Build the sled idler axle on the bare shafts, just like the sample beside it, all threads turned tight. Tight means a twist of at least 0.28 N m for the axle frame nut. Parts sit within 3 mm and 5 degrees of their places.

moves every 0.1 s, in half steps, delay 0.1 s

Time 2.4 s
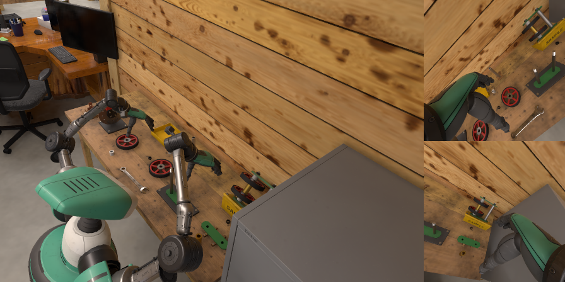C538 R504699457500600501586500550096t515488623i521606624m504606625r487607622l472604602e493689369 L432720544501600500414501450096t515512623i521394624m504394625r487393622l472396602e347726520

hold
R498494499 L498494499
R497484498e501492503 L497484498e495484497
R495470497501500498500e501482503 L497470498501500498500e491468495
R495456497e497468501 L497458498e486450492
R495452497e493460500 L497452498e483432485
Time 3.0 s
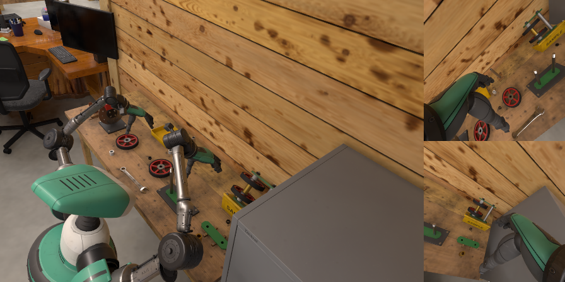C538 R503691457501600501586499550096t515488623i521606624m504606625r487607622l472604602e493685369 L431713543502600500414502450096t515512623i521394624m504394625r487393622l472396602e345719518

R497444498e489456503 L499444497e481420481
R500450500e489458503 L501448498e484426483
R502456501e491460499 L500456500e487436487
R502458501e491458499 L500456500e488440488
R500456500e489458498 L500456500e490440489
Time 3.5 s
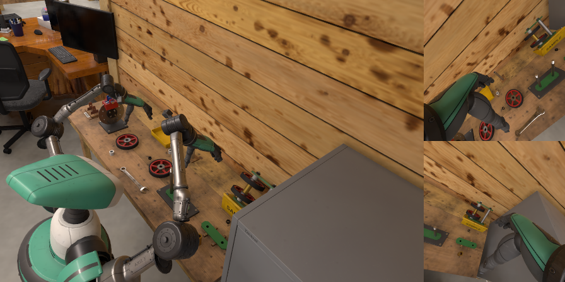C538 R503679457501600501586499550096t515488623i521606624m504606625r487607622l472604602e490673370 L431700543501600500414501450096t515512623i521394624m504394625r487393622l472396602e341700514

R500460500e492460498 L500460500e492444490
R500462500e492460498 L502460501e491446492
R500458500e489458498 L502456501e492440490
R502460501e491460499 L502460501e494444491
R502460501e493462500 L503460499e494446491
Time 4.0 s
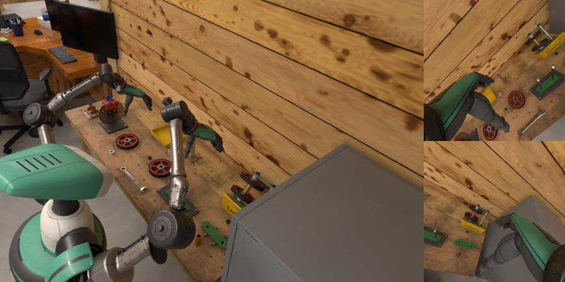C538 R503667457501600501586499550096t515488623i521606624m504606625r487607622l472604602e487662370 L431688543501600500414501450096t515512623i521394624m504394625r487393622l472396602e339684511

R502460501e493462500 L502460501e494448494
R502460501e491460499 L500458500e494448494
R503460499e493460500 L500460500e496448495
R503460499e493462500 L502460501500500500500e496448495
R502466501e496464500 L503466502e498452496
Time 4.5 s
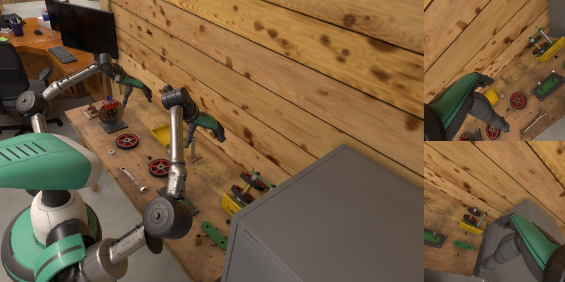C538 R504657457501600501586499550096t515488623i521606624m504606625r487607622l472604602e485652370 L431678544501600500414501450096t515512623i521394624m504394625r487393622l472396602e338669510

R502476501e498468499 L503474499e497462501
R502486501499500502500e501480498 L502486501e499478502
R502498501e502496501 L502496501500500500500e501492503
R502502501
hold
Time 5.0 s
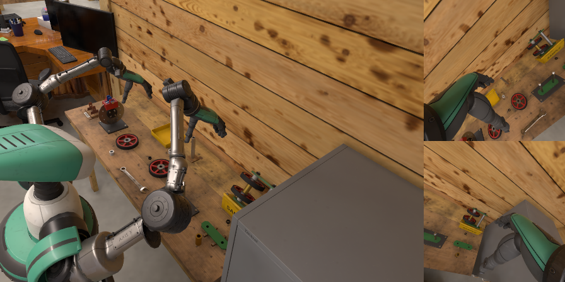C538 R504655457500600501586500550096t515488623i521606624m504606625r487607622l472604602e485648370 L432675544501600500414501450096t515512623i521394624m504394625r487393622l472396602e337664510

hold
hold
B500502500
B501507500
B504515500
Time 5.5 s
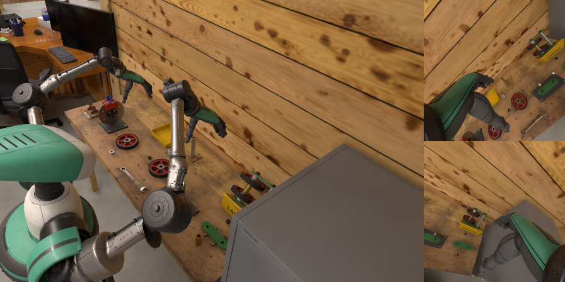C538 R504654458500600501586500550096t515488623i521606624m504606625r487607622l472604602e485647371 L431675544501600500414501450096t515512623i521394624m504394625r487393622l472396602e337664511

B506524500
B508532500
B509539499
B510545499
B511551499
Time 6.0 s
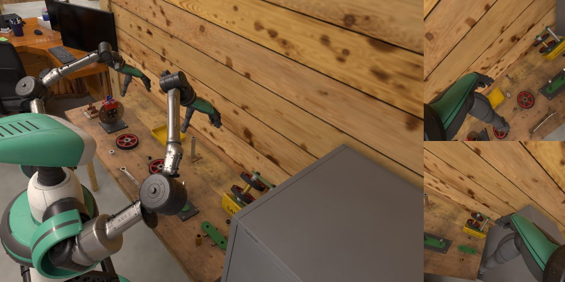C538 R499654476500600501586500550096t515488623i521606624m504606625r487607622l472604602e479647388 L426675562501600500414501450096t515512623i521394624m504394625r487393622l472396602e332664529

B513555500
B514559500
B514561499
B514562499
B514561499
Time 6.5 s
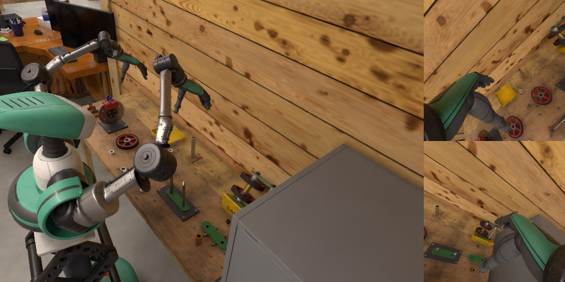C538 R488654510500600500587500550096t515488623i521606624m504606625r487607622l472604602e469647419 L416675597501600500413501450096t515512623i521394624m504394625r487393622l472396602e322664560

B514560499
B513557499
B512553500
B511548500
B510543500
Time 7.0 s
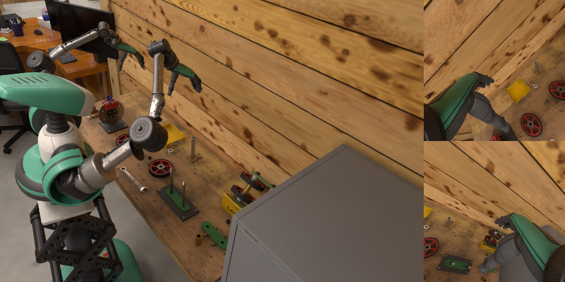C538 R479654539500600500587500550096t515488623i521606624m504606625r487607622l472604602e460647448 L407675625501600500413501450096t515512623i521394624m504394625r487393622l472396602e313664589

B509536499
B507528499
B505520500
B502512500
hold
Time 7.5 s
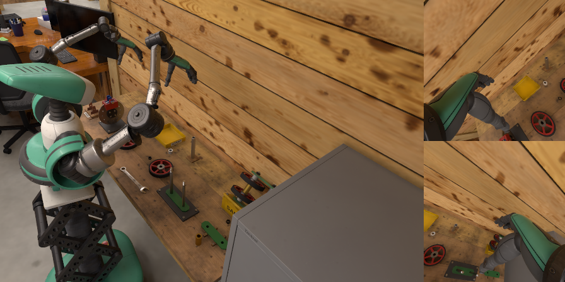C538 R476654550500600500587500550096t515488623i521606624m504606625r487607622l472604602e456647462 L404675637501600500413501450096t515512623i521394624m504394625r487393622l472396602e310664603

hold
hold
hold
hold
hold
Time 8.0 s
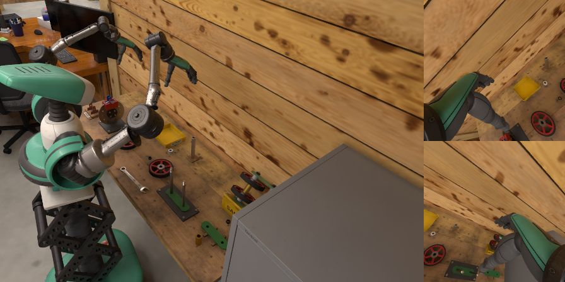C538 R476654549500600501587500550096t515488623i521606624m504606625r487607622l472604602e456647462 L404675636501600500413501450096t515512623i521394624m504394625r487393622l472396602e309664603

hold
hold
hold
hold
hold
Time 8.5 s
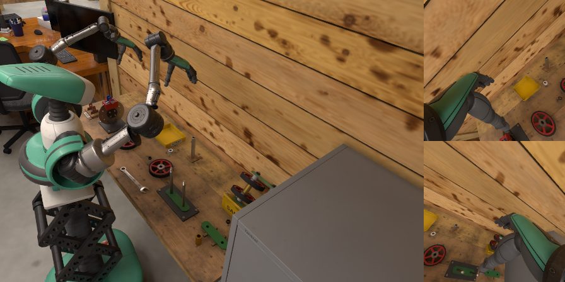C538 R476654549500600501587500550096t515488623i521606624m504606625r487607622l472604602e456647462 L404675636501600500413501450096t515512623i521394624m504394625r487393622l472396602e309664603

Ri501500500r500495501
Rm501500500r500472499l501485506
Ri502500500m502500500r501440477l505454502
Rr502442452l507437477
Rr505467448l506453454
Rr502492471l504483460
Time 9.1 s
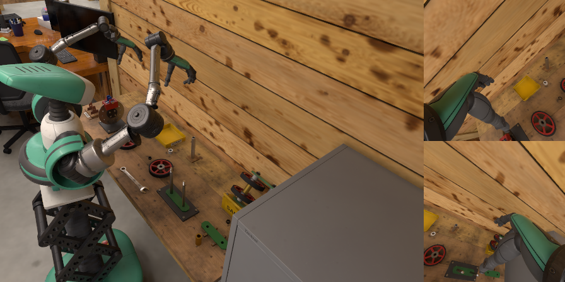C538 R476654549500600501587500550096t515488623i523605624m506606625r490542587l477545593e456647462 L404675636501600500413501450096t515512623i521394624m504394625r487393622l472396602e309664603

Rr500500489l500499479
Rl501500496
Rr500500497l501500496
Rr500500498l501500498 Li501500500r500505501
Lm501500500r500528499l501515506
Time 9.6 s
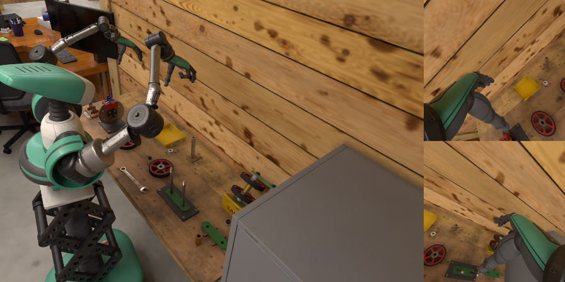C538 R476654549500600501587500550096t515488623i523606624m506606625r490540566l479539560e456647462 L404675636501600500413501450096t515512623i521394624m504394625r487394622l472396602e309664603

Rl500500499 Li502500500m502500500r501560478l505546502
Lr502558452l507563477
Lr504533448l506547454
Ll503518458
Ll500500480
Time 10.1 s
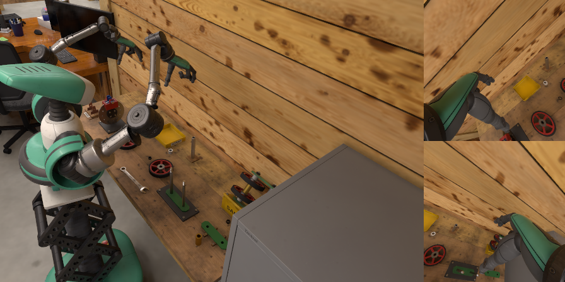C538 R476654549500600501587500550096t515488623i523606624m506606625r490540566l479539560e456647462 L404675636501600500413501450096t515512623i523394624m506394625r490460569l479462567e309664603

Ll501500496
Lr500500499l501500498
R496502502502500504500
R490508508505498508500 Ll500499498
R483512516510496515500
R475516522514496523500e509512494 Ll500500499
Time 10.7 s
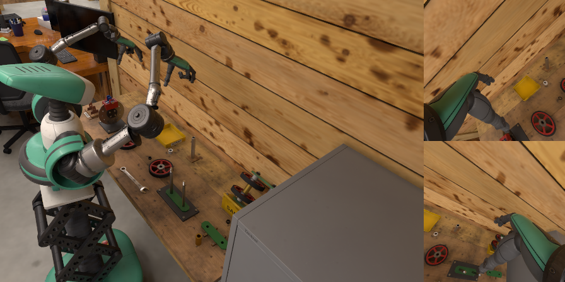C538 R475655550496600503586502550096t515488623i523606624m506606625r490540566l479539560e457649462 L404675636501600500413501450096t515512623i523394624m506394625r490459566l479461560e309664603

R466520526519496530500e511514490
R454520530522496537500e515520490
R443516533526496546500e519526492
R435510533529498557500e521532489
R430504530530502567500e522536487
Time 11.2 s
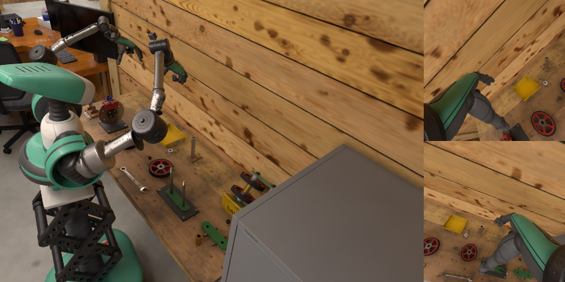C538 R461660559463590522581520556096t515488623i523606624m506606625r490540566l479539560e461655460 L404675636501600500413501450096t515512623i523394624m506394625r490459566l479461560e309664603

R425490527529504576500e521536485
R424474522526504585500e521540485
R427458512524506596500e523546481
R439442505519510605500e522552478
R455426496512510615500e521554477
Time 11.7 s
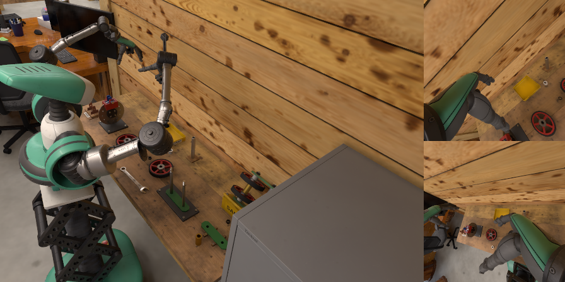C538 R440651566415532541552558562096t515488623i523606624m506606625r490540566l479539560e467665455 L404675636501600500413501450096t515512623i523394624m506394625r490459566l479461560e309664603

R478416489506510622500e519558476
R507412481497508629500e517558473
R533416476491506635500e514560469
R560424473486502639500e511558467
R585444474480498642500e508560467
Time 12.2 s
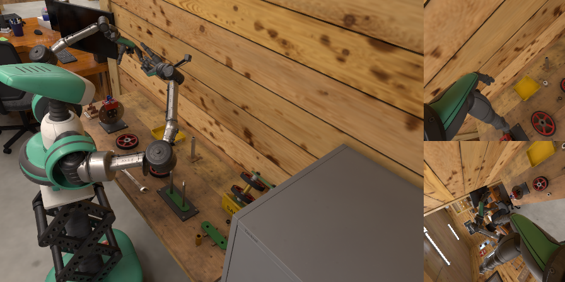C538 R443624562448431550462571559096t515488623i523606624m506606625r490540566l479539560e471680448 L404675636501600500413501450096t515512623i523394624m506394625r490459566l479461560e309664603

R605468477474492643500e505560465
R616496479472486644500e501558463
R619526481470482646500
R613554484469480645500
R599582487468478642500
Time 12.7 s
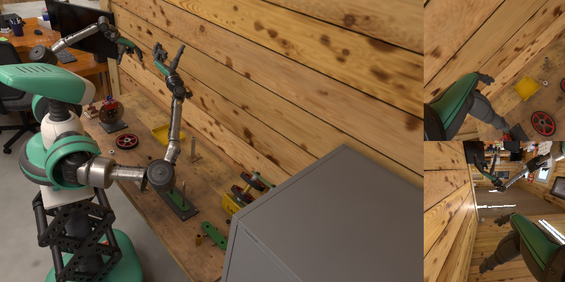C538 R473624557533435568409497541096t515488623i523606624m506606625r490540566l479539560e471694438 L404675636501600500413501450096t515512623i523394624m506394625r490459566l479461560e309664603

R583604487467478639500
R566624484467478636500
R548640478465482635500e482540452
R530654469462488633500e479538450
R513660459460494625500e476530446
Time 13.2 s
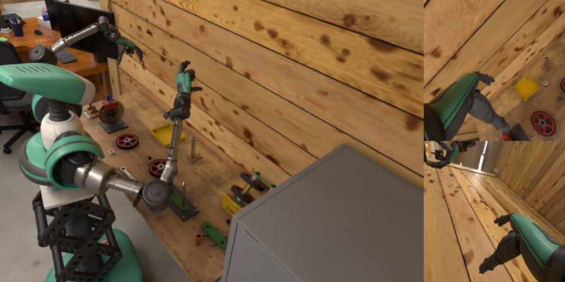C538 R492659553548524585465417543096t515488623i523606624m506606625r490540566l479539560e466705426 L404675636501600500413501450096t515512623i523394624m506394625r490459566l479461560e309664603

R501654447458502612500e475520445
R493642438457508598500e475512448
R487626432457510584500e476504451
R484612430458512573500e477498456
R481594430461514561500e479494462
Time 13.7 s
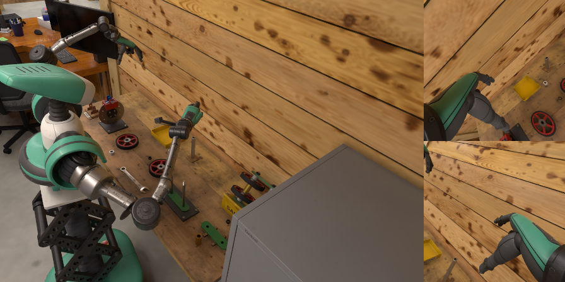C538 R489703535495579561547448571096t515488623i523606624m506606625r490540566l479539560e460708412 L404675636501600500413501450096t515512623i523394624m506394625r490459566l479461560e309664603

R479580434463514550500e481496465
R481568439467514543500e484494472
R481554446472512535500e487492476
R483540455476510528500e490492482
R487530464480508521500e493496489
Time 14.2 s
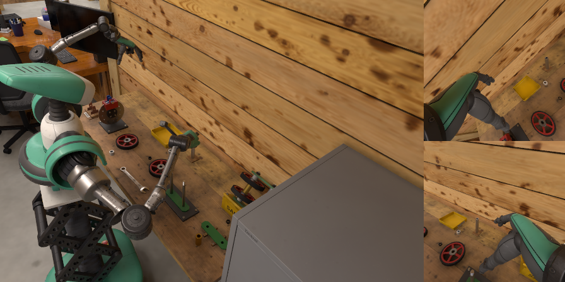C538 R483720520471586541567487573096t515488623i523606624m506606625r490540566l479539560e455706404 L404675636501600500413501450096t515512623i523394624m506394625r490459566l479461560e309664603

R490520473486506512500
R495512485491502506500
hold
hold
R500498500500500500500
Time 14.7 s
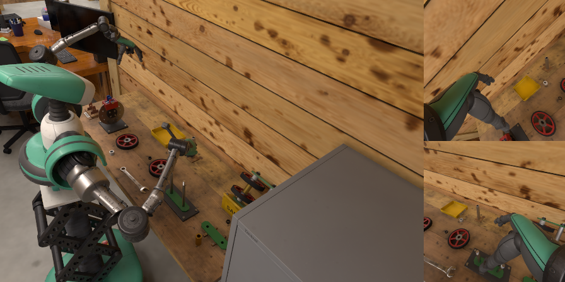C538 R481724515464587535570500571096t515488623i523606624m506606625r490540566l479539560e454706403 L404675636501600500413501450096t515512623i523394624m506394625r490459566l479461560e309664603

hold
R499502497t500503501i500494501m500497500 L498504499500502500500t500497501i501506501m500503500
R507516481500502500500t500508501i500489501m500492500 L494522494497508498500t500492501i501511501m500508500
R516532463500504500500t500512501i501486501m500488500 L489542487495518497500t500488501i500514501m500512500
R521544450500506500500t500512500i501488500m500488500 L486556480492524498500t500488500i500512500m500512500
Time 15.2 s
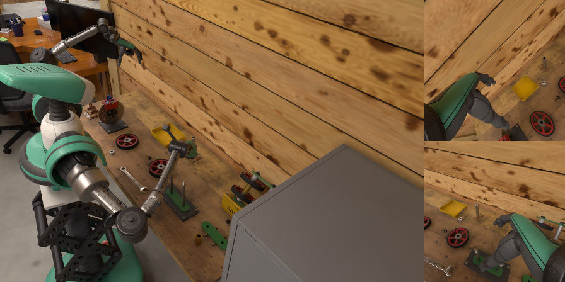C538 R483727511465587535571500570086t515496624i523594626m506599625r490540566l479539560e452704399 L403680635502600498410501456085t515504624i524406626m506402625r490459566l479461560e309672605

R524548444500508500500t500511500i500489500m500488500 L488562477492528498500t500489500i500511500m500512500e540656538
R526550441500508500500t500512500i500489500m500488500 L488568477492530498500t500488500i500511500m500512500e553658525
R532562431500508500500t500514500i500489500m500488500 L485584475489536498500t500486500i500511500m500512500
R536570417500510500500t500511500i500495500m500489500 L478596470487540499500t500489500i500505500m500511500
R536580410500510500500t500504500i500496500m500495500 L477608465486544501500t500496500i500504500m500505500e507602469
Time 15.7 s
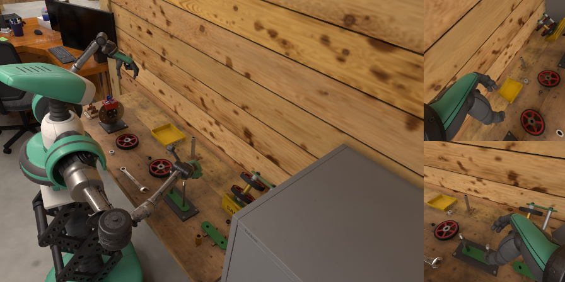C538 R491743493468587538576500565049t515515624i524578626m506580625r490540566l479539560e442693388 L399700627504599488401502484049t515485624i524422626m506420625r490459566l479461560e320712608

R539578409500510500500t500503500m500497500 L477608465485546502500t500497500m500503500e484568465
R539578409500510500500t500506499i500495499m500497499r500500499 L478608466485546502500t500494499i500505499m500503499r500500499l500500499e469540467
R539578409500510500500t500501500i500499500m501499500r500501500 L478608466485544502500t500499500i500501500m500501500l501500500e470534468
R538578411500512500500i500501500 L480608467485544505500i500499500e471520475
R538578411498512499500r500500501 L480608467485544505500e479514480
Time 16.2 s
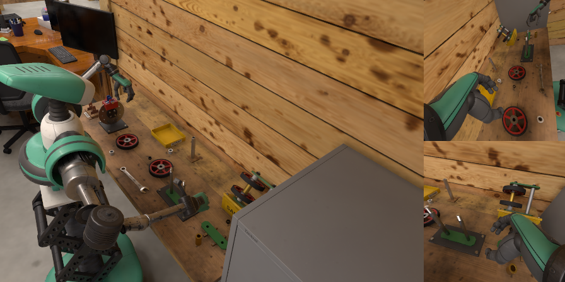C538 R502766466472586542583500555044t515518624i524576625m507576625r490541566l479539560e438687385 L392733617493596474404500529043t515482624i524424625m506424625r490460566l479461560e313725600

R537576412498510499500t500499500 L481606465486544508500t500501500e488512486
R534570420500508500500 L481606465486544508500e489496496
R527556437500506500500 L481608465486544508500e493488503
R518540455 L478608466488544509500
R510522476498502499500 L480606467490544508500
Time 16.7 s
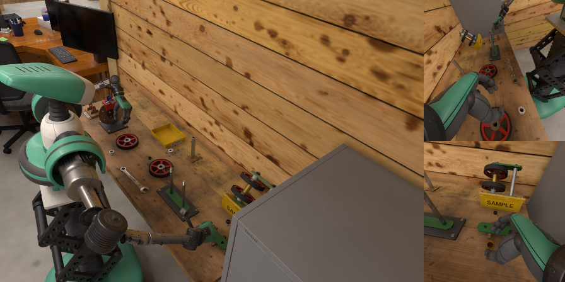C538 R509780450474586544586500551044t515517624i524576625m507576625r490540566l479539560e439693386 L387759608475592469422500562044t515483624i524424625m506424625r490460566l479461560e311725598

L481606465490544508500e525502513
L483602466491542511500e530506511
L483594471494536510500
L485574475496524507500
L489552479498512503500
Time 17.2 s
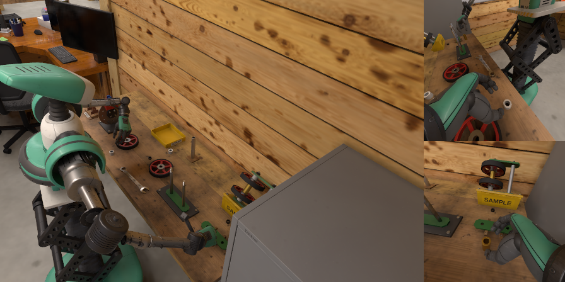C538 R510781449475587543586500550044t515517624i524576625m507576625r490540566l479539560e439693386 L381785599458587474448500585044t515483624i524424625m506424625r490460566l479461560e319730599

L495526490
hold
L500500500
hold
L498502499
L491514495
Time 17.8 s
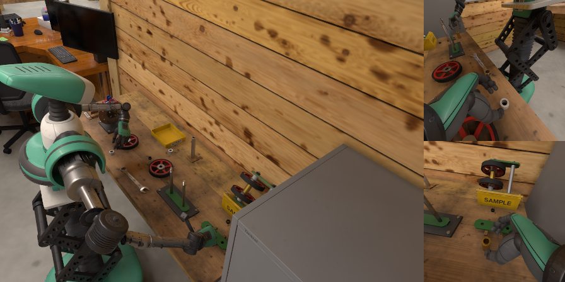C538 R510781449475587543586500550044t515517624i524576625m507576625r490540566l479539560e439693386 L381788598457587475449500586044t515483624i524424625m506424625r490460566l479461560e319731598

L483528490
L482536487
L484536488
L489530491
L495524497498500499500t500497500i500503500m501503500
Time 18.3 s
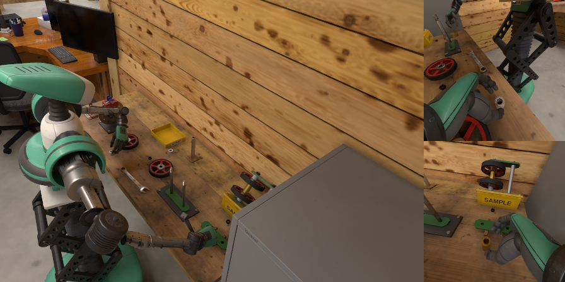C538 R510781449475587543586500550044t515517624i524576625m507576625r490540566l479539560e439693386 L377796595457587475449500586044t515483624i524424625m506424625r490460566l479461560e317732596

L498522499t500492500i500508500m501508500
L500520500t500488500i500512500m500512500
L500512500t500489500i500512500m500512500
L500504500t500491500i500505500m500505500
Lt500502500i500501500m500506500
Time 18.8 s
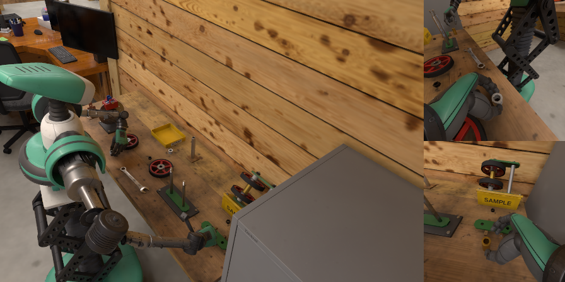C538 R510781449475587543586500550044t515517624i524576625m507576625r490540566l479539560e439693386 L377800594457587474449501586022t515472625i524435626m507435626r490460566l479461560e318734595

Lt500498499i499503499m499501499
Lt501494498i499506499m499503499r500500498l500500498
Lt501492498i499505499r500500497l500500497
hold
Lm500503499r500500497l501500497
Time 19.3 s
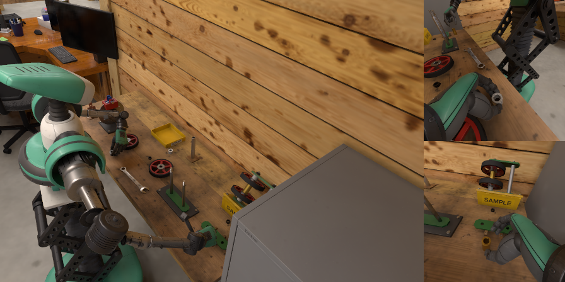C538 R510781449475587543586500550044t515517624i524576625m507576625r490540566l479539560e439693386 L377800594457587474449501586021t515472624i524436626m506436625r490460563l479461557e318734595

Lr500500497
Ll501499498
L499500502t500493499i500505499r500500497l500499498
L499484502
L500466500
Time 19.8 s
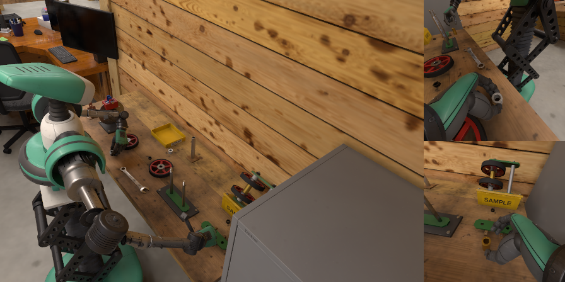C538 R510781449475587543586500550044t515517624i524576625m507576625r490540566l479539560e439693386 L377800595457587474449501586020t515472624i524436626m507436625r490460560l479460554e318733596

L501456498t501495499i499504499m500501500r500499499l500499499
L505454496r500498500l500499500
L522452483
L545450469499498502500
L569452455500496500500
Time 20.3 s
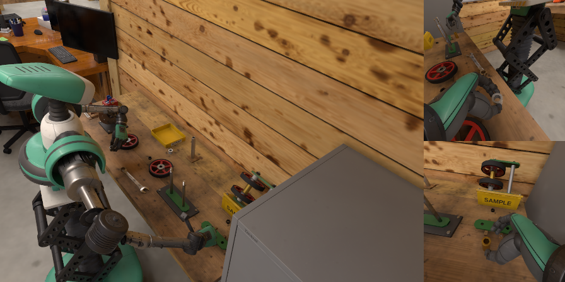C538 R510781449475587543586500550044t515517624i524576625m507576625r490540566l479539560e439693386 L380788592457587474449500586021t514472624i524436626m507436625r490458559l479459553e317731597

L584456446500494500500
L591458438500492500500
L594460437500492500500
L593460439500492500500
L593458439500492500500t502493498i499505498
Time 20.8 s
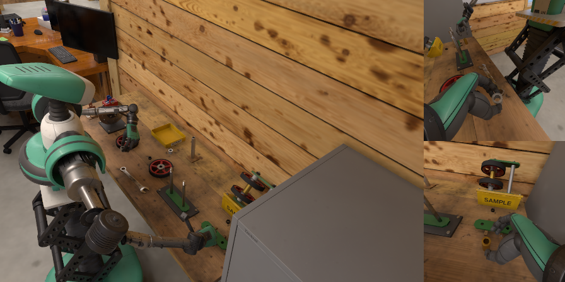C538 R510781449475587543586500550044t515517624i524576625m507576625r490540566l479539560e439693386 L403777577458586472444500583021t514472624i524436626m507436625r490458559l479459553e334739596

L593458439501492498500m499502499
L593460439501492498500t502494499m500502500r500500499l500500499
L591460438498492499500t501493499m500502500
L593460439498490499500
L593458439501490498500
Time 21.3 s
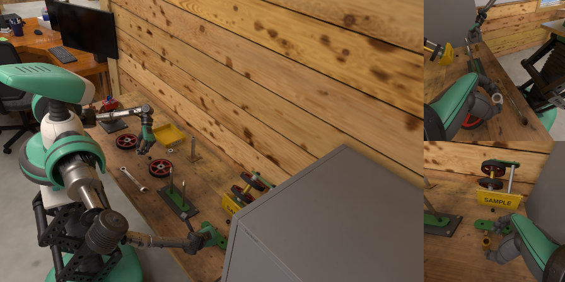C538 R510781449475587543586500550044t515517624i524576625m507576625r490540566l479539560e439693386 L429766560460586469439500579020t515472624i524436625m507437625r490458558l478459553e357742591

L593458439501492498500
L592458441501492498500
L593460442501492498500
L594460440499492497500
L593460439498492499500e582458472
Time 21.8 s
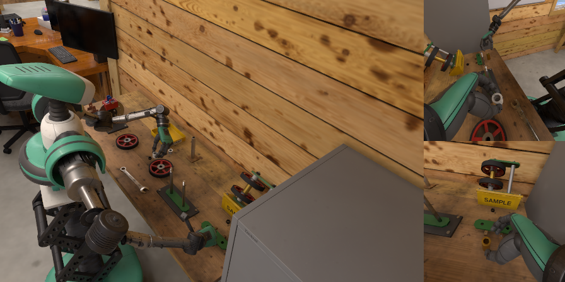C538 R510781449475587543586500550044t515517624i524576625m507576625r490540566l479539560e439693386 L454754543462586467433500574020t515472625i524436625m507437625r490458558l478459552e381737583

L589460442500492500500e575440487
L583462447501492498500e567438486
L567470459e553452478
L548480471499496497500
L524490487
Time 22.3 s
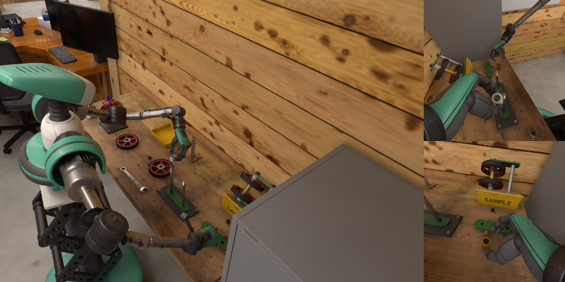C538 R510781449475587543586500550044t515517624i524576625m507576625r490540566l479539560e439693386 L475745529464586465430499571020t515472625i524436625m507437625r490458558l478459552e398724577

Lt501494498i499504499
Lt501495498m500501499
L499500502r499500501l500500501
L498500499t501495499i500504499
L488506486502500497500r500500501
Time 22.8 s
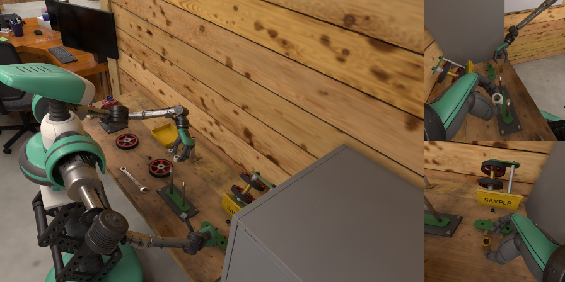C538 R510781449475587543586500550044t515517624i524576625m507576625r490540566l479539560e439693386 L477744528465586464429500570021t515472624i523436625m507436625r490458559l478459553e398723577

L476514474503500495500
L471518471503500495500
L473518472503500495500
L483518482
L494518494
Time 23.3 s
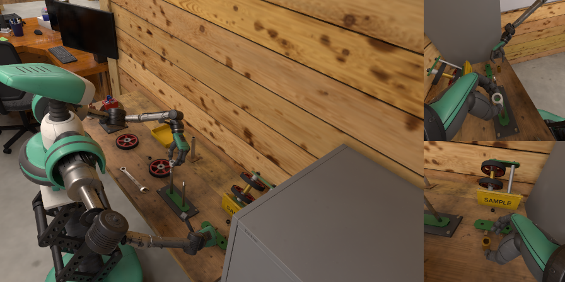C538 R510781449475587543586500550044t515517624i524576625m507576625r490540566l479539560e439693386 L471748522469589467429501570021t515472624i524436625m507436625r490458559l478459553e393730578

L500518500
L502518501
L500520500
L500524500
L500530500
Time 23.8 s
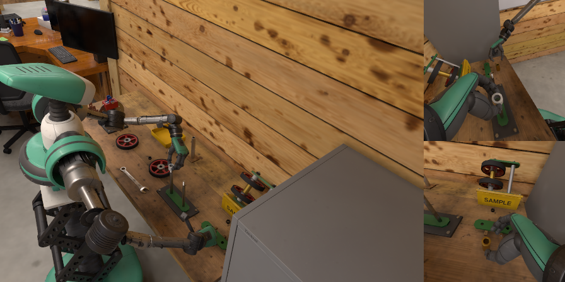C538 R510781449475587543586500550044t515517624i524576625m507576625r490540566l479539560e439693386 L471753521469589467429501570021t515472624i524436625m507436625r490458559l478459553e392732577

L500534500
L499538502
L500542500
L500556500
L500568500
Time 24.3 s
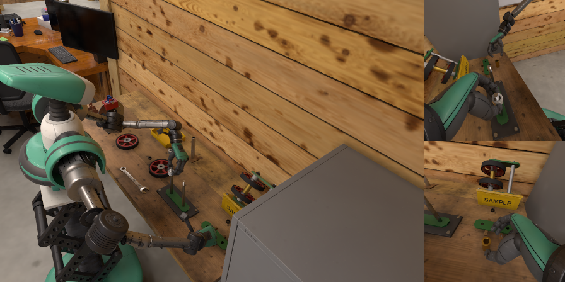C538 R510781449475587543586500550044t515517624i524576625m507576625r490540566l479539560e439693386 L471764522468589467429501570021t515473624i524436625m507437625r490458559l478459553e390735575

L500574500
L500576500
L500574500
L500572500
L500562500t501494499m500500501l501500501
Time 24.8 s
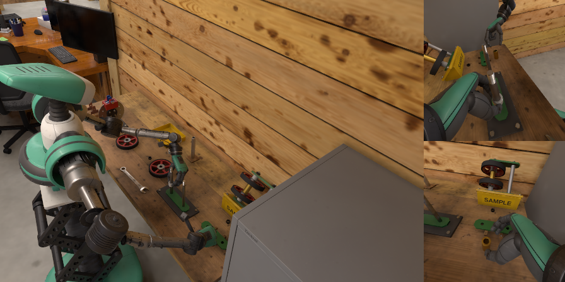C538 R510781449475587543586500550044t515517624i524576625m507576625r490540566l479539560e439693386 L471784522468589467429501571021t515473624i524436625m507437625r490458559l478459553e389739570

L501548498
L502534501
L500524500499500497500
L500512500m500502499
Lt501495499i499503499r500500501
